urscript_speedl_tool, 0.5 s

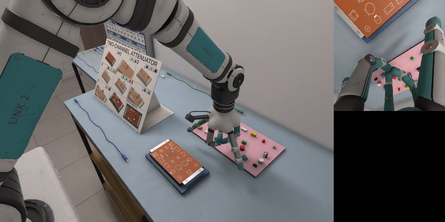R 137 530 497, 0 100 0, 79 0 62, 2, tips 0 -8 133, 107 -35 134, 6 7 134, -7 7 133, -107 -35 134. Base. Camera 1403, -4 61 79, 100 7 0

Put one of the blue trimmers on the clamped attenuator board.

speedl(in_tool([0.110, -0.191, 0.012, 0.01, 0.00, -0.02]), a=5)
rq_move(255)
set_thumb([0.000, 0.000, 0.000])
set_index([-0.005, 0.000, 0.003])
set_middle([0.000, 0.000, 0.000])
set_ring([0.000, 0.000, 0.000])
set_little([0.000, 0.000, 0.000])
set_base([0.000, 0.000, 0.000])
